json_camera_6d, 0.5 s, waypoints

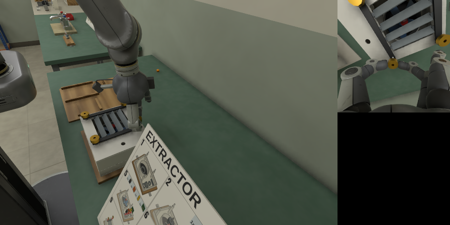R -98 25 596, 5 76 65, -6 -65 76, 22, tips 0 -26 158, 30 108 170, 0 20 160, -30 110 169. Base. Camera 511, 5 -78 -63
{"arm": {"position": [-0.098, 0.025, 0.596], "rotation": [-0.997, 0.075, -0.010, -0.056, -0.649, 0.759], "gripper": 0.022, "thumb": [0.000, -0.026, 0.158], "index": [0.030, 0.108, 0.170], "middle": [0.000, 0.020, 0.160], "ring": [-0.030, 0.110, 0.169]}, "base": [0.000, 0.000, 0.000]}

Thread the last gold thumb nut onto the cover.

{"arm": {"position": [-0.098, 0.028, 0.599], "rotation": [-0.997, 0.073, -0.008, -0.053, -0.648, 0.760], "gripper": 0.008, "thumb": [0.000, -0.024, 0.157], "index": [0.030, 0.114, 0.165], "middle": [0.000, 0.016, 0.158], "ring": [-0.030, 0.114, 0.166]}, "base": [0.000, 0.000, 0.000]}
